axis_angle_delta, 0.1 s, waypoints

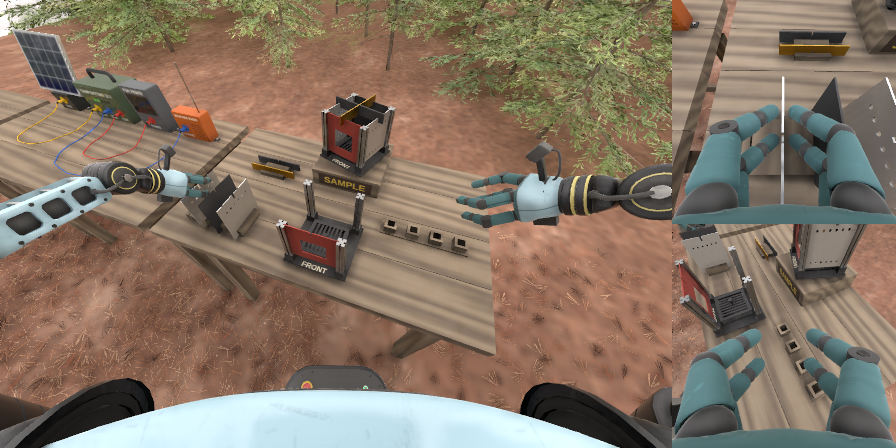R 446 -280 256, 54 54 -64, 71 -71 0, 46, tips 19 -31 131, 19 31 131, -19 31 131, -19 -30 131. L 616 405 130, 67 -24 -71, -33 -94 0, 9, tips 18 12 131, 19 -13 131, -19 -13 131, -19 13 131. Base. Camera 127 1 595, 60 0 -80, 1 -100 0

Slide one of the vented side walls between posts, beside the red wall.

right position: 0.0 0.0 0.0; gripper: 4.6; thumb: 0.0 -0.1 0.0; index: 0.0 0.0 0.0; middle: 0.0 0.0 0.0; ring: 0.0 0.0 0.0
left position: 0.0 0.0 -0.5; rotation: 0.17 -0.03 -0.98 0.4; gripper: 0.0; thumb: 0.0 -0.6 0.0; index: 0.0 0.5 0.0; middle: 0.0 0.5 0.0; ring: 0.0 -0.5 0.0
base: 0.0 0.0 0.0
